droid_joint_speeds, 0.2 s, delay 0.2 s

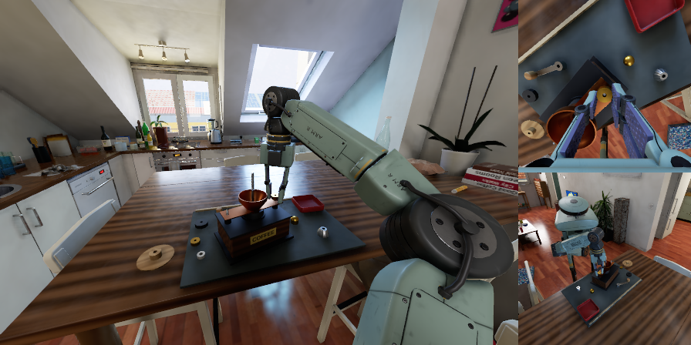R joints 38 121 -65 77 -62 115 57, 701 77 132, 3 3 -100, -7 -100 -3, 23. Torso joints 600. Base. Head 13 19. Camera 247 21 352, 92 21 -32, 22 -97 0

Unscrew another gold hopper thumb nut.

[0.01, -0.01, 0.00, 0.00, -0.02, 0.00, -2.12, 0.88, 0.003, 0.000, 0.000, 0.00, 0.00, 0.00]
